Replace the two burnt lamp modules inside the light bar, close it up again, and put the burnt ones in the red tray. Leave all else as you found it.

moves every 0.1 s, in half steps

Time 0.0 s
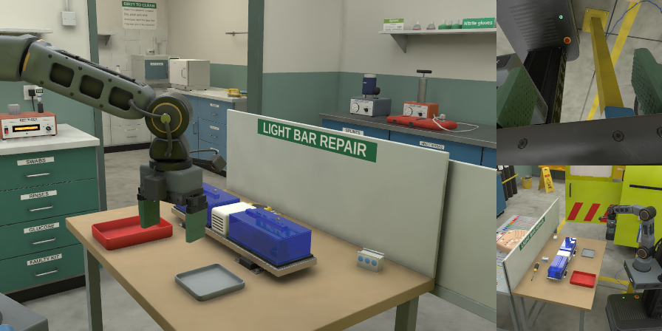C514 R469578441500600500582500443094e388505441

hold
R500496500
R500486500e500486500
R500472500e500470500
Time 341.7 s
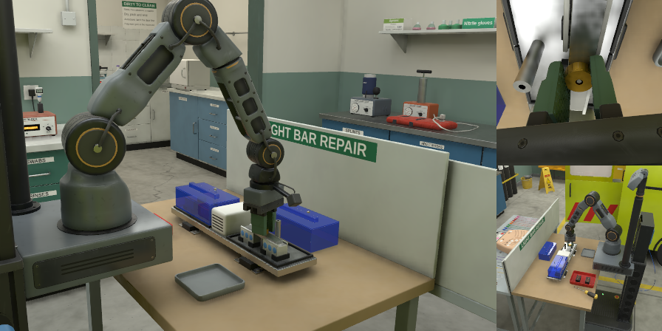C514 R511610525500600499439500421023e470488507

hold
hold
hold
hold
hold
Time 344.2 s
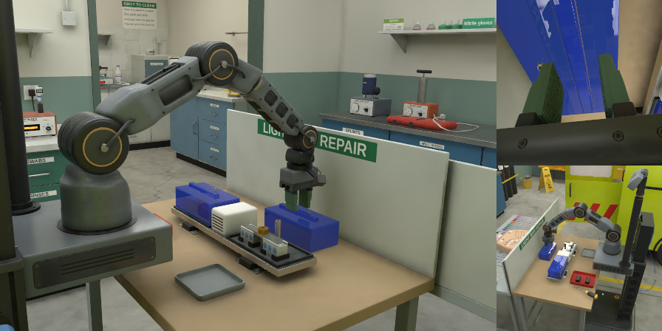C514 R537609566500600500420500440037e480510526

R503524499
R501516498500500500473
R500508500
hold
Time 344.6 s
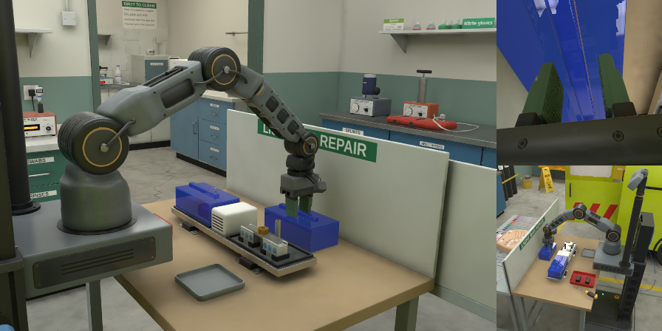C514 R537612566500600500419500441037e481512527

R500500500
hold
hold
hold
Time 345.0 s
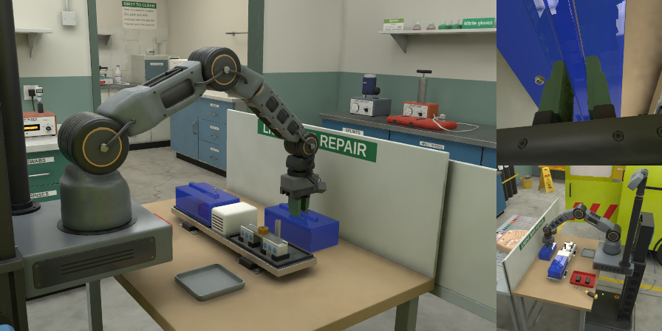C514 R537612566500600500419500441016e481512527

hold
hold
R500500500500500500494
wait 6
R500488500
R500476500
R499462497
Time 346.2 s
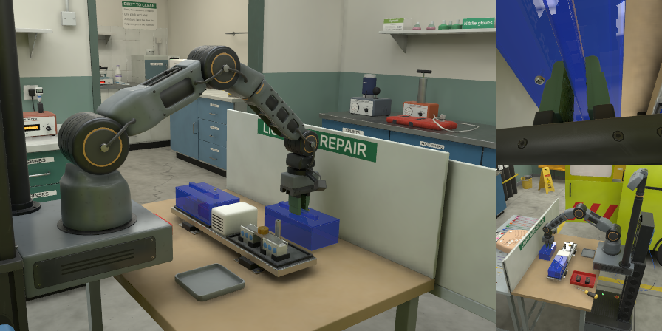C514 R537610566500600500419500441016e480511527

R495452492
R488426481
R480402464
R466396441
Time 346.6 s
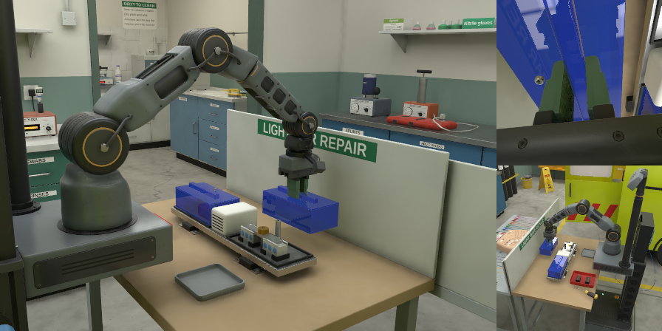C514 R535596562500600500419500441016e475500522

R453408420
R441432401
R436456390
R437486389
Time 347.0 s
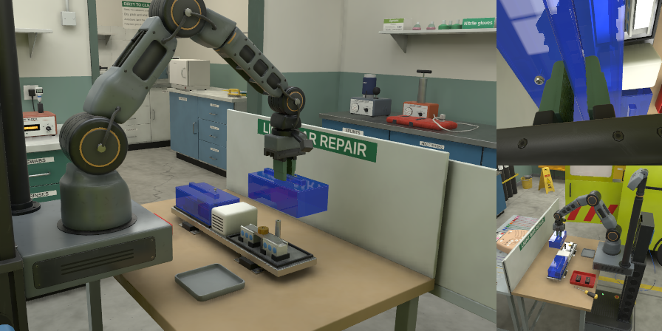C514 R523581543500600501419501441016e462483508

R442510399
R458522427
R473528455
R489542479
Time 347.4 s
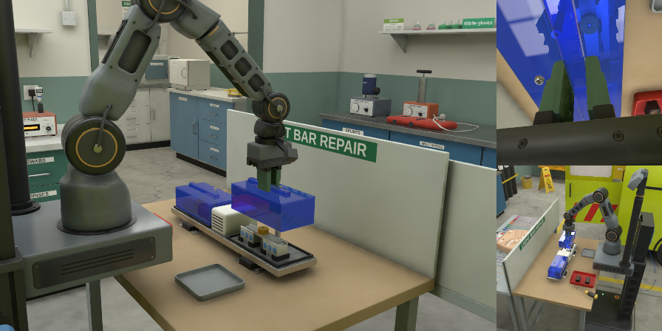C514 R513584527500600501419500441016e456478501

R497556493498500499500
R500562500
R500560500
R500536500
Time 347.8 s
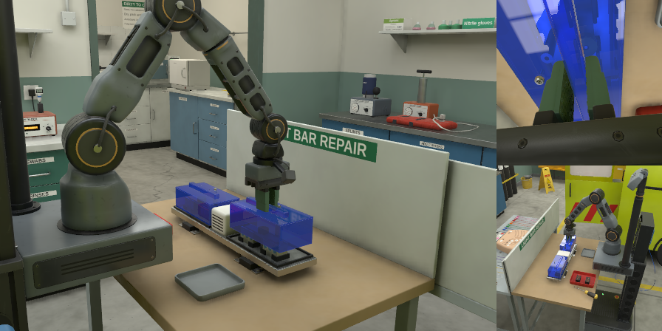C514 R513595526500600500419500441016e463482504

R500512500
hold
hold
hold
R498504499500500500505
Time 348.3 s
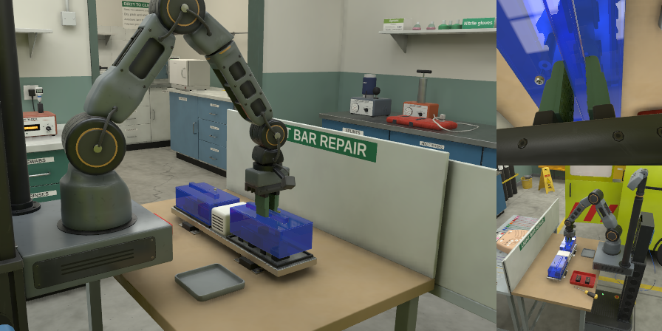C514 R513599526500600500419500441016e464483504

R497508501
R497512501
R499510502
R500506500
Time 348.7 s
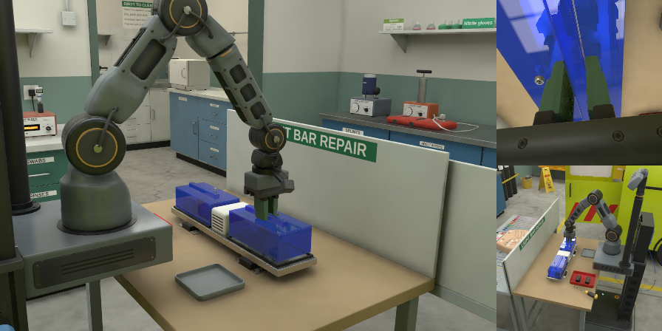C514 R513601526500600500419500441016e465484505

hold
hold
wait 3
R500498500500502500500
R499498502
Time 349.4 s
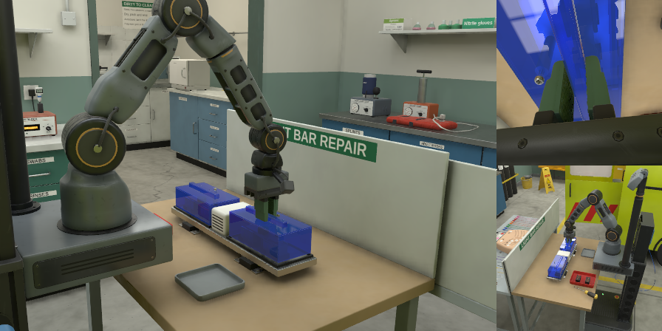C514 R513601526500600500419500441016e465484505

hold
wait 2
R498498499
hold
hold
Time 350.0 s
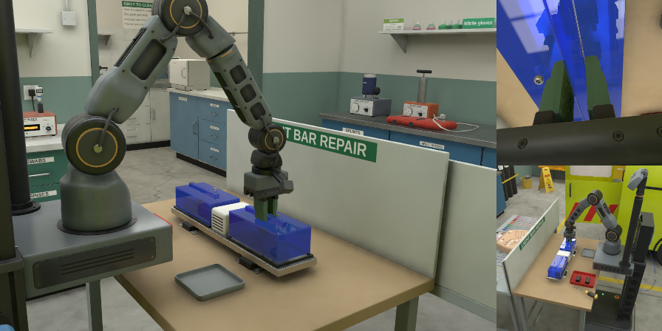C514 R512601526500600500419500442016e465484505

hold
R500500500
R500504500
R500506500
R500504500
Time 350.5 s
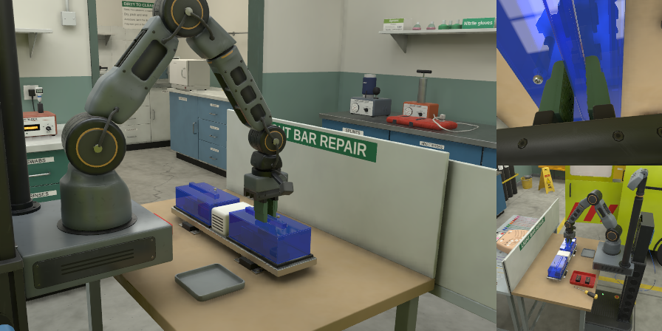C514 R512602526500600500419500442016e466484505

R500504500
R500504500
R501504498
R500504500
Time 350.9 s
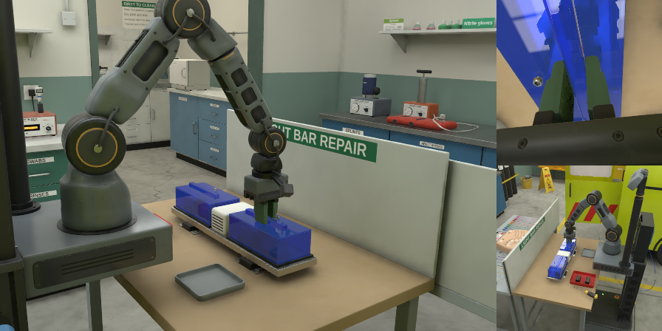C514 R512603526500600500419500441016e466485506

R500504500
hold
R500498500500500500500
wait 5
R500500500500500500520
R500500500498500499500
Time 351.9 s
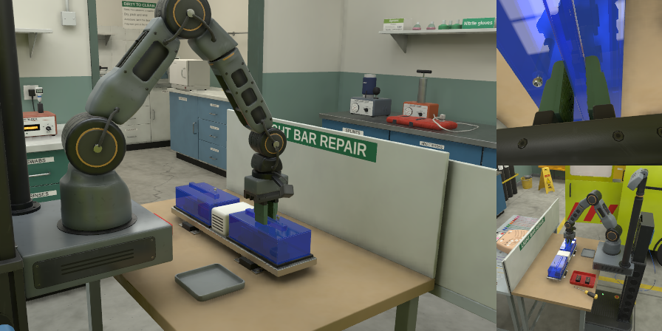C514 R512603526500600500419500441016e467485506

hold
hold
hold
hold
